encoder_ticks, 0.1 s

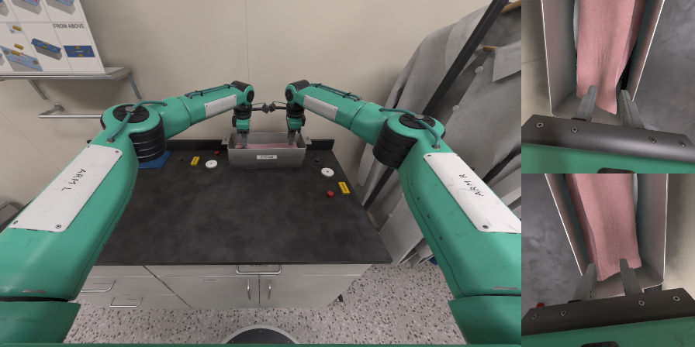R joints 97 12 -97 44 94 -84 -58, 823 -132 135, 14 0 -99, 99 0 14, 34. L joints 99 4 -107 40 104 -81 -56, 817 69 133, 13 0 -99, -99 1 -13, 34. Torso joints 587. Base. Head 0 41. Camera 142 -1 536, 75 0 -66, 0 -100 0
3147,2180,941,2550,3122,1097,1393,34,3179,2097,835,2507,3226,1130,1414,34,587,0,0,2048,2049,2518

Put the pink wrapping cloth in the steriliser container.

3161,2180,952,2546,3129,1068,1389,40,3193,2097,847,2503,3231,1099,1417,40,588,0,0,2048,2050,2518
